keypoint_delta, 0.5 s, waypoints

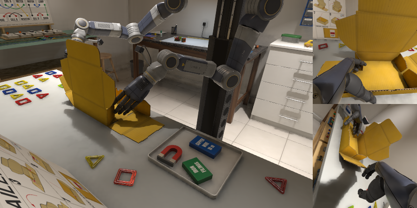R -379 317 898, -28 93 -23, 31 -14 -94, 38, tips 15 21 124, 23 73 125, 6 74 125, -9 41 66, -21 39 60. L -124 359 700, -53 77 36, 44 -11 89, 96, tips 15 7 125, 28 -102 125, 0 -108 124, -13 -99 122, -28 -98 105. Base. Camera 1209, 1 47 88, 100 -3 0

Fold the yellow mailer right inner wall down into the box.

R524479473502502509502502499t500500500i500500500m500500499r500500500l500500500 L499512497503498502505503512t500499500i493500501m503502501r500500500l500499499 B500500500
